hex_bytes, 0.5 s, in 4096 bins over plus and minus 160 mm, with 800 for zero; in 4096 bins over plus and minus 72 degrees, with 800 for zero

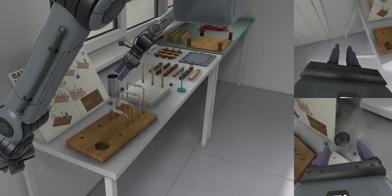R -143 569 1348, -64 76 -14, -22 0 98, 84. L -362 506 592, -39 77 51, 80 0 60, 25. Base. Camera 1483, 0 46 89, 100 0 0

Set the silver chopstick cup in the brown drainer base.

80B801ADA8008008001B4800800800800800800BA6800800800
